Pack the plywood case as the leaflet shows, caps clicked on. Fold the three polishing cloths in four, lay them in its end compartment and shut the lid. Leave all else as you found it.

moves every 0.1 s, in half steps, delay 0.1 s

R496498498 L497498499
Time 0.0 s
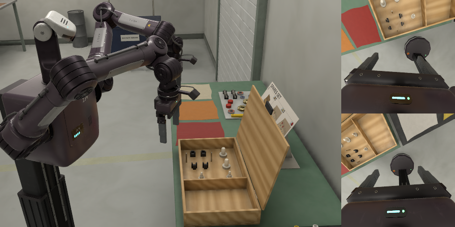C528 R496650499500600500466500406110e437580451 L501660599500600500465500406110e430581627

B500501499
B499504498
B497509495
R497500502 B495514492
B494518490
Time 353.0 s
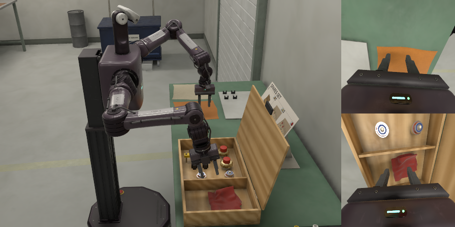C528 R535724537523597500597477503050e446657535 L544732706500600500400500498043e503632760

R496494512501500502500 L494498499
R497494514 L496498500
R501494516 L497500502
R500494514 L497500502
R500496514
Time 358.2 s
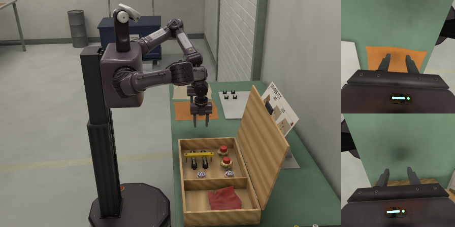C528 R534733654500600500600500503050e508633593 L533733708500600500400500497043e504632770

B499557501
B499559502
B499558502
B499556501
B499551501
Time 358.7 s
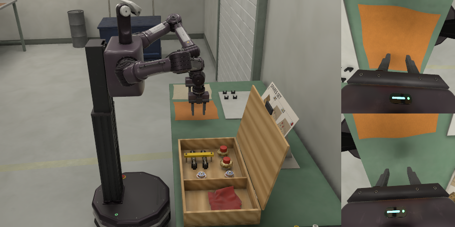C528 R534733687500600500600500504050e507633625 L532733741500600500400500496043e503632802

B499544501
B500535501
B500525501
B500514501
hold
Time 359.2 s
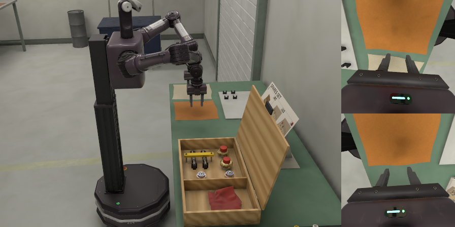C528 R533733711500600500600500504050e507633648 L531733765500600500400500496043e502632825

L497498495
hold
hold
hold
hold
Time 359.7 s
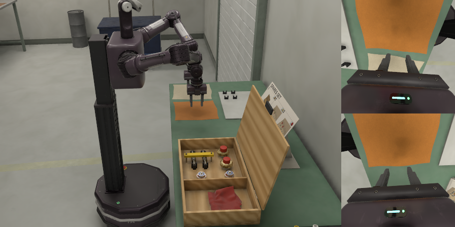C528 R533733711500600500600500504050e507633649 L531733765500600500400500496043e502632826

hold
hold
hold
R498506497500500500492 L497506499
R498514497 L497514499
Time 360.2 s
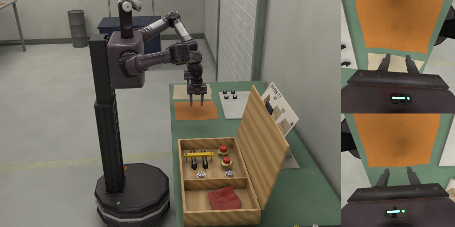C528 R533733711500600500600500504050e507633649 L531733766500600500400500496043e502632826

R500522496 L499522498
R500528493 L501528497
R498536489 L500536496
R498540489500502500500 L500542496500502500500
R498540489 L498540497
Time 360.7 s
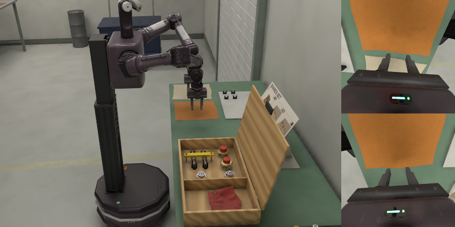C528 R533740710500600500600500504042e508637649 L531740765500600500400500496043e504636825

R497540492 L499538498
R498534497 L499532498
R499526498 L497526499
R497518499 L498520501e506510491
R498514501 L498514501e505504492
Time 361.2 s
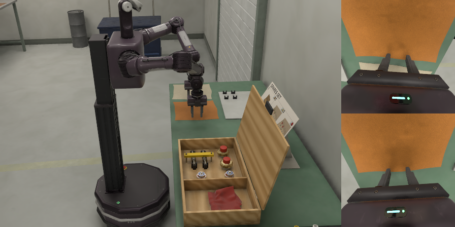C528 R534750708500600500600500503042e510643649 L531750765499600500400499497043e507642822

R498506501
L497500499
hold
hold
R497500499 L497500499
R497504499 L497502499
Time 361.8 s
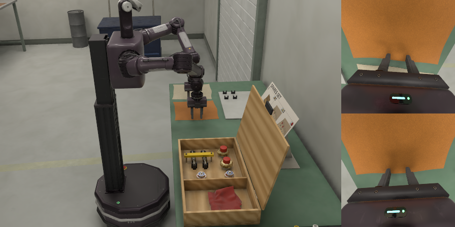C528 R533752708500600500600500503042e510644649 L531752765500600500400500497043e507642822

R498506501 L498504501
R500506500 L500506500
R499504498 L500506500
R497506499 L497506499
L497506499500500500497
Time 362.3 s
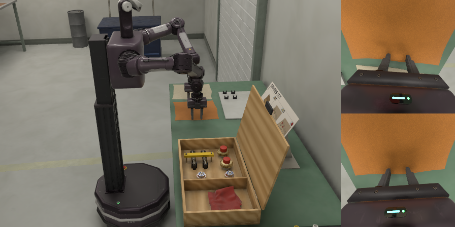C528 R533754708500600500600500504042e511645650 L531754765500600500400500497043e508643821

hold
hold
L498506501
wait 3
L498506501500502500503
hold
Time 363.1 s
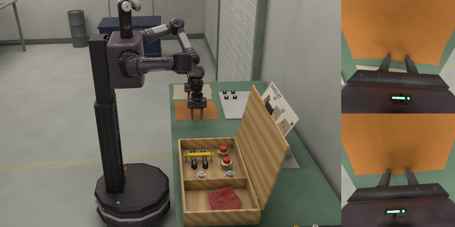C528 R533754708500600500600500504042e511645650 L531754764500600500400500497040e508643821

hold
R497506499500502500497 L498506501500500500497
L497506502500500500497
R497506499500500500500
R497504499500500500508 L497504502
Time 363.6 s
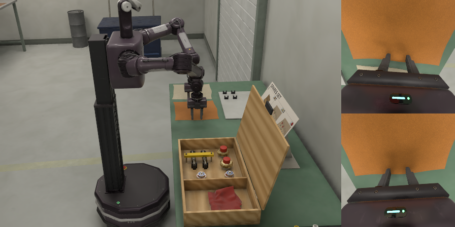C528 R533754708500600500600500503042e511645650 L532754764500600500400500497042e508643822

R497504499500500500497 L498504501500500500497
hold
L497506502
R497506499500500500508 L497506502501500502497
R497506499500500500497
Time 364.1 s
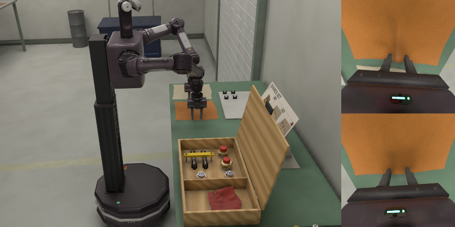C528 R533754708500600500600500503037e511645650 L532754764500600500400500497034e508643822

L498504501500500500497
hold
R499504498500500500496 L497506502500500500497
hold
R497506499500500500497 L496504500501500502497
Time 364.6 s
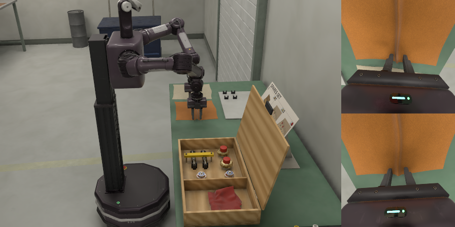C528 R533754708500600500600500503033e511645650 L532754764500600500400500497026e508643822

hold
R497506499500500500497 L498506501500500500497
hold
R497504499500500500497 L497504502500500500497
hold
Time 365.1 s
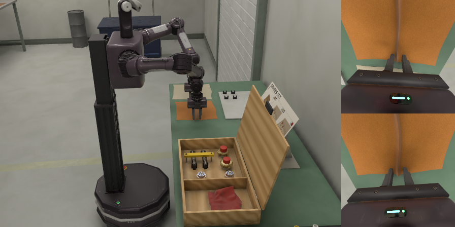C528 R533754708500600500600500503027e511645650 L532754764500600500400500497020e508643822

R499506498500500500497 L498504501500500500497
hold
R497506499500500500497 L497504502501500502497
hold
R497506499500500500497 L498504501500500500497
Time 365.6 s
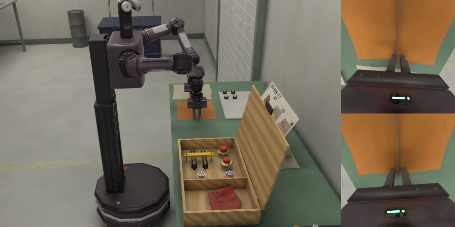C528 R533754708500600500600500503019e511645649 L531754765500600500400500497012e508643822

hold
R496504498500500500497 L496506500500500500497
hold
R499506498500500500497 L496504500
hold
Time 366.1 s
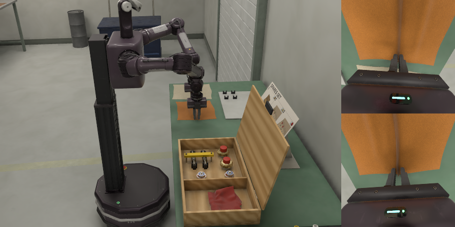C528 R533754708500600501600500503013e511645649 L532754765501600500400501497004e508643822

R497506499498500501497 L496506500501500502497
hold
R499506498500500500497
hold
hold
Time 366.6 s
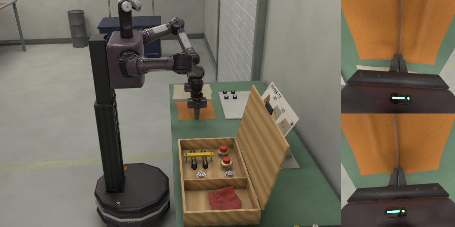C528 R534754708500600500600500503003e511645650 L532754764500600500400500497002e508643821

R497504499 L496504500500500500508
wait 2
L496506500
R497506499
hold
R497506499500500500508
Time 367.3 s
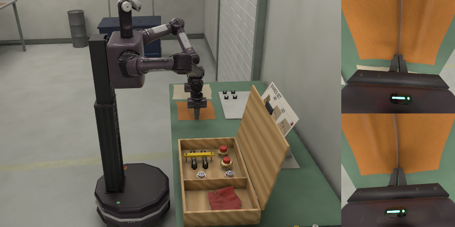C528 R533754708500600500600500503003e511645650 L532754764501600500400501497003e508643821

hold
hold
R496504498
hold
L496504500
R499506498
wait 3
R499498498 L498498501
R499488498 L498488501
R500476500 L500476500
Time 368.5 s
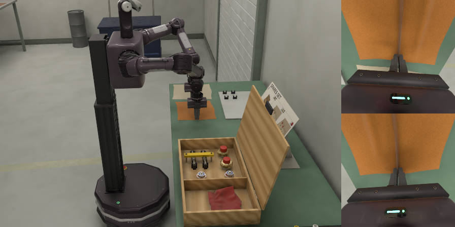C528 R534753708500600500600500504003e511645649 L532753765500600500400500497003e508643822

R498466501 L500464500
R496456500500502500500 L498456501
R494448499 L498450501
R493448500 L496450500500502500500
R488450500 L490450499
